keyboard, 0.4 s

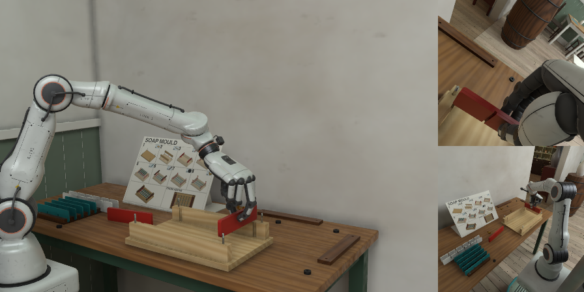R 51 431 1377, 3 100 -2, 82 -3 -57, 6, tips 22 53 176, 33 80 178, 9 80 178, -14 61 80, -31 59 72. Base. Camera 558, 0 16 99, 100 2 0

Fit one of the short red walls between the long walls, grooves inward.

> f8 s1 x6
